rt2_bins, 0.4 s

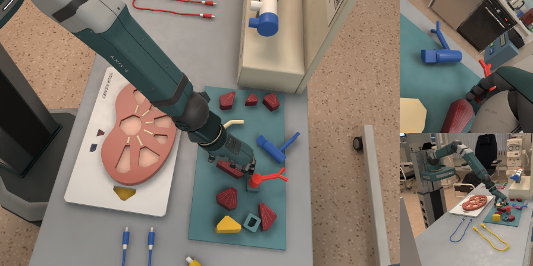R 757 64 889, 1 -5 -100, 99 15 0, 59, tips 15 -4 124, 16 97 126, 6 44 74. Camera 779 -253 1664, -15 42 -90, 90 44 5

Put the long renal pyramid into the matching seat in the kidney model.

0 128 128 125 128 128 128 102 128 129 127 128 126 128 128 128 128
